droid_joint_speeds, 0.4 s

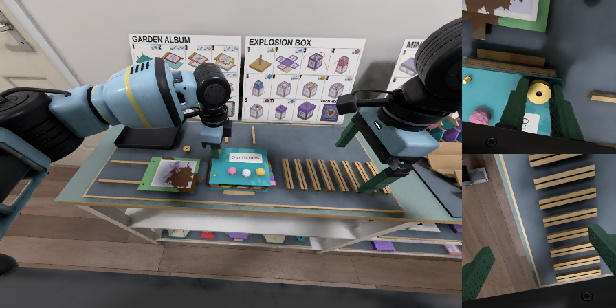R joints 126 56 -75 122 100 -103 -23, 435 -251 161, 0 0 -100, 100 0 0, 110. L joints 121 20 -87 91 87 -93 156, 535 62 66, 0 0 -100, 100 -8 0, 25. Torso joints 294. Base. Head 3 51. Camera 224 4 438, 63 3 -78, 5 -100 0

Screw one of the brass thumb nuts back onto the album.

[0.01, 0.00, 0.00, 0.00, 0.00, 0.00, 0.00, 0.00, 0.04, 0.00, -0.04, 0.02, 0.02, 0.03, -2.17, 0.83, -0.002, 0.000, 0.000, 0.000, 0.00, 0.00]
